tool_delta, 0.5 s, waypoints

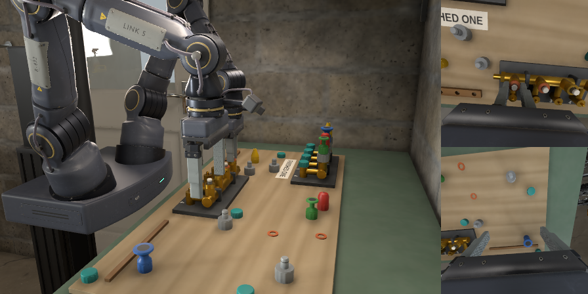R -28 251 669, 0 100 0, -32 0 -95, 110. L 26 347 1114, 0 100 0, -32 0 -95, 24. Base. Camera 447, -1 27 96, 100 3 0

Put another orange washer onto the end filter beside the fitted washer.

R501498501 L500500499500500500514 B500500500
